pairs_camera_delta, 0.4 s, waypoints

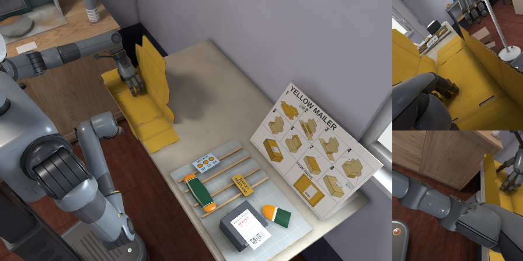R -323 74 1317, 6 80 60, -16 -58 80, 96, tips 123 0 31, 32 135 105, 6 142 112, -21 134 107. L -312 -210 1578, 4 58 81, -62 -62 48, 96, tips 17 9 122, 29 -106 123, 6 -107 124, -18 -107 121. Base. Camera 2019, 0 -59 -81

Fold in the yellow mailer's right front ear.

R: position x=+1 y=-2 z=+2 rotation rx=-0.2 ry=-0.1 rz=+0.1 thumb thumb_x=+0 thumb_y=+0 thumb_z=+0 index index_x=-2 index_y=-12 index_z=+10 middle middle_x=+0 middle_y=-21 middle_z=+12 ring ring_x=+2 ring_y=-21 ring_z=+13 | L: position x=-3 y=+9 z=+13 rotation rx=+1.0 ry=-1.7 rz=+1.4 grip=-1 thumb thumb_x=-2 thumb_y=-1 thumb_z=+0 index index_x=+0 index_y=+0 index_z=+0 middle middle_x=+0 middle_y=+6 middle_z=+2 ring ring_x=+0 ring_y=+0 ring_z=+0
